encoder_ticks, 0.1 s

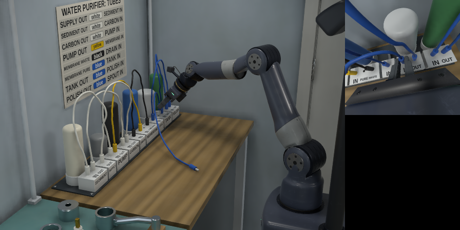R joints 25 37 65 26 40 -42, 683 -220 900, 69 -1 -73, 3 -100 3, 13. Torso joints 300. Base. Camera -53 1498 1526, 35 -87 -34, -93 -37 0
2332,2470,2790,2346,2503,1574,13,300,0,0,2048

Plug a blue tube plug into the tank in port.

2333,2475,2797,2373,2479,1574,0,300,0,0,2048
